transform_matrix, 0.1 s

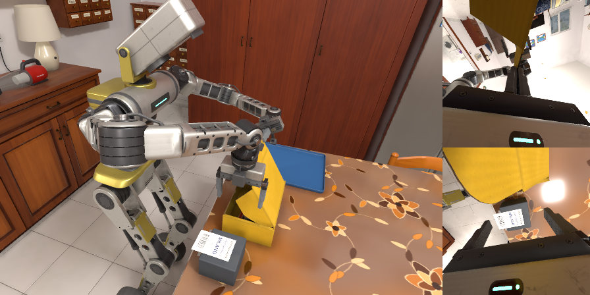R 452 -174 219, 0 0 -100, 100 0 0, 110. L 454 106 259, -1 -100 0, 85 -1 53, 2. Base. Camera 567 -735 751, -25 80 -54, 94 33 4
right matrix: 0.003 1.000 -0.001 0.452 1.000 -0.003 0.002 -0.174 0.002 -0.001 -1.000 0.219; gripper: 0.110
left matrix: 0.528 0.849 -0.014 0.454 -0.005 -0.013 -1.000 0.106 -0.849 0.528 -0.003 0.259; gripper: 0.002
base: 0.000 0.000 0.000

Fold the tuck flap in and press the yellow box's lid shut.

right matrix: 0.003 1.000 -0.001 0.452 1.000 -0.003 0.003 -0.175 0.003 -0.001 -1.000 0.219
left matrix: 0.535 0.845 -0.013 0.453 -0.004 -0.013 -1.000 0.105 -0.845 0.535 -0.004 0.258; gripper: 0.000
